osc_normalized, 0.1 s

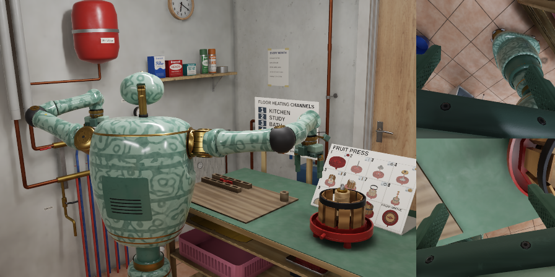R 223 -627 215, 0 -1 -100, -67 -74 1, 104. L 360 376 296, 0 0 -100, 0 -100 0, 110. Base. Camera -1399 -614 714, 95 23 -21, 23 -97 -3

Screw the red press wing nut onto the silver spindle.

[0.102, 0.111, -0.037, -0.005, 0.004, 0.003, -0.90, 0.000, 0.000, 0.000, 0.000, 0.000, 0.000, -1.00, 0.000, 0.000, 0.000]
